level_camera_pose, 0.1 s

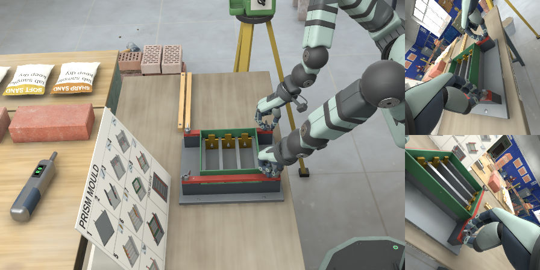R 149 987 1261, 1 100 0, -99 1 13, 10, tips 10 26 104, 20 48 104, 5 49 104, -8 34 49. L 141 986 1049, -2 100 0, 64 1 -77, 0, tips 11 -38 101, 19 -50 105, 5 -45 103, -8 -34 50. Base. Camera 1065, -3 63 78, 100 5 0
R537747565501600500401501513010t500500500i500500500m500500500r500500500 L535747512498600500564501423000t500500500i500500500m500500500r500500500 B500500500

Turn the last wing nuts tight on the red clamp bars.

R537747565501600500416501555000t507520493i499496498m500495498r500501499 L537747513499600500522500402000t505493498i499510497m499507497r500499498
